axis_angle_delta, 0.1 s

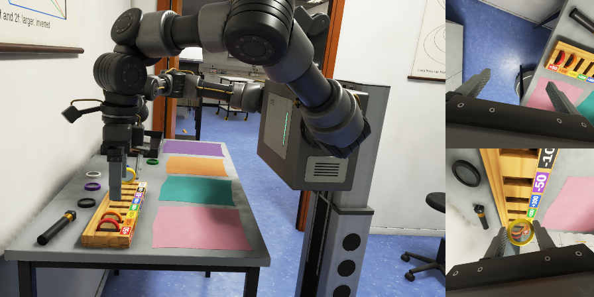R 568 -5 116, 7 56 -82, -97 -15 -18, 51. L 560 327 213, 0 0 -100, 0 -100 0, 110. Base. Camera 499 1008 464, -19 -95 -25, -98 18 9

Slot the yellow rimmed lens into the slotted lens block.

right position: 0.7 3.3 0.0; rotation: 0.59 0.52 -0.62 8.0; gripper: 4.6
left position: 0.0 0.0 0.0
base: 0.0 0.0 0.0
